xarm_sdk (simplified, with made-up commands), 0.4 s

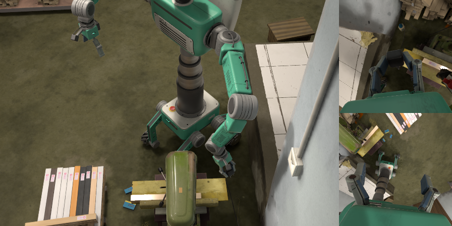R 507 -68 1138, 0 0 -100, 0 -100 0, 116. L 239 569 580, -16 35 -92, 98 -8 -20, 36. Base. Camera 1058 1236 2330, -37 -51 -77, -77 63 -5
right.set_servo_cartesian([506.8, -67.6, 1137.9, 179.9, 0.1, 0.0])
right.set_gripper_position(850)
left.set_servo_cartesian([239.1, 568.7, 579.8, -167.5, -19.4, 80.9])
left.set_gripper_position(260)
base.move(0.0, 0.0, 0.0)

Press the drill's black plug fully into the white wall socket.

right.set_servo_cartesian([506.7, -67.8, 1137.3, 179.8, 0.1, 0.0])
left.set_servo_cartesian([249.4, 619.8, 670.2, -164.4, -30.5, 90.2])
left.set_gripper_position(189)
